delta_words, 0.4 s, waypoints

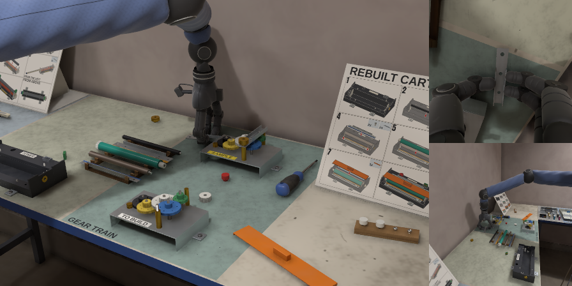R -48 726 1521, 1 100 0, 30 0 96, 15, tips 0 -20 157, 15 17 159, -15 17 159. Base. Camera 727, -2 44 90, 100 4 0

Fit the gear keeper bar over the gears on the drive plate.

R right 1 up 9 close 14t500510495i500491496m500491496 B500500500
